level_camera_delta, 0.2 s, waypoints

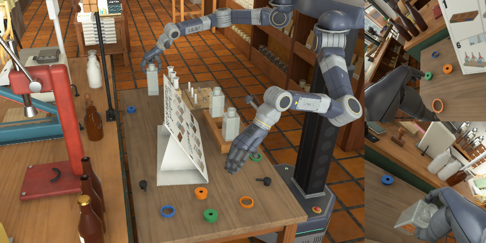R -174 722 1697, -1 100 0, -100 -1 -5, 53, tips 15 11 124, 24 79 125, 6 80 125, -10 40 60, -21 40 55. L 185 715 914, 0 100 0, 85 0 53, 96, tips 15 12 123, 21 -106 124, 4 -106 125, -13 -107 122, -28 -104 102. Base. Camera 861, -1 52 85, 100 2 0

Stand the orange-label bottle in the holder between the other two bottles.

R501457500499499499485t501514499i499494499m500494499r500501497l500501498 L500500500 B500500500
